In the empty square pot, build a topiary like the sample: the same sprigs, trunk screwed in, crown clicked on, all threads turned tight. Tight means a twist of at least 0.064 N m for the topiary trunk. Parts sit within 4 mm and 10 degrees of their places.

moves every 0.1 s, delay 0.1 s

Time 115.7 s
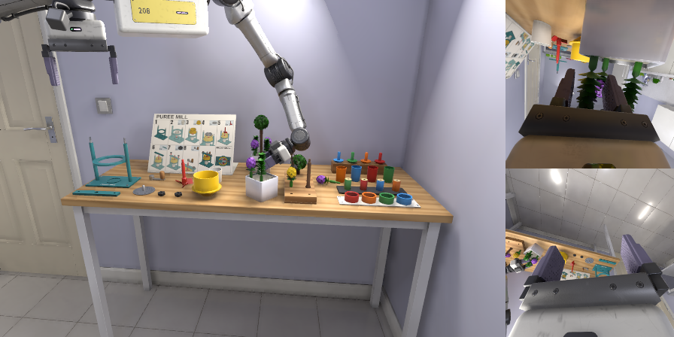C519 R418511405500600500409500459094e343472435 L509597540415551487515501401046e528511595

L508489501
L517478503e516484510
L527469506500500499500e522476514
L532468508500501497509e523473514
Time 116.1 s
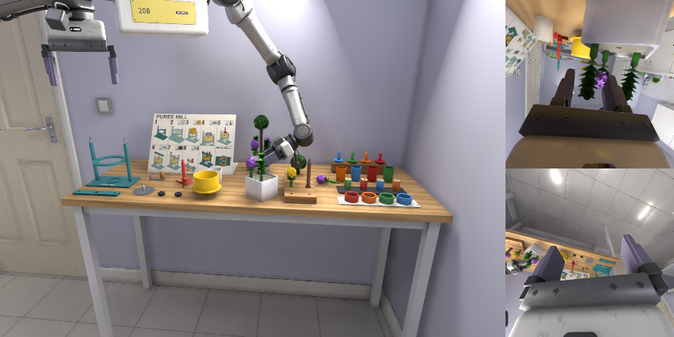C519 R419511405500600500409500459094e343472435 L515590540415551487515501401046e534506598

L538477512499504489500e523471514
L545489516498508480500e523470512
L549500519498510475500e520472509
L552506519498511473500e517476506
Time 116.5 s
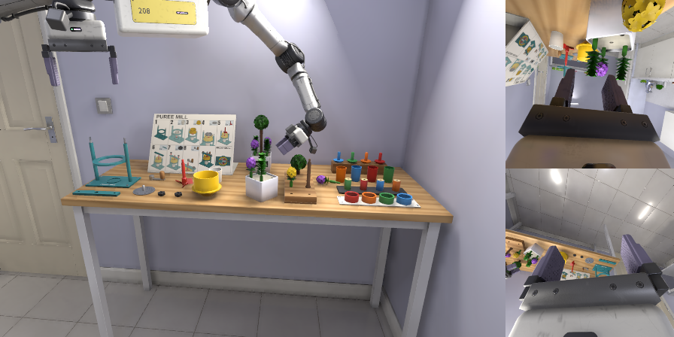C519 R418511405500600500409500459094e343472435 L532584546429570493506496400055e543494602

L554512518498510473500e512482504
L555515518498510473500e510486502
L555517518498510474500
L555519517498510473500
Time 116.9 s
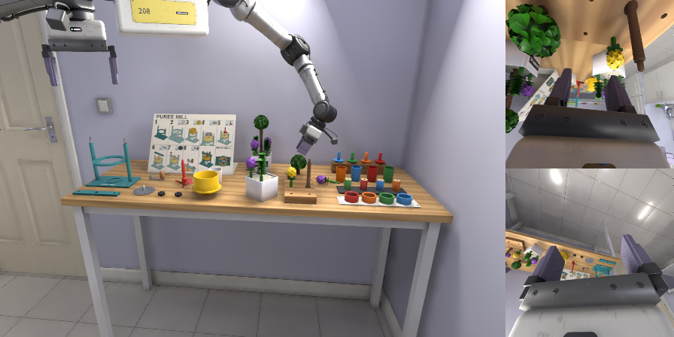C519 R419511405500600500409500459094e343472435 L555590552458591497489492401055e547488603

L553522515498510473500
L551524513498511473500
L547526511498511472500
L540527510497510473500
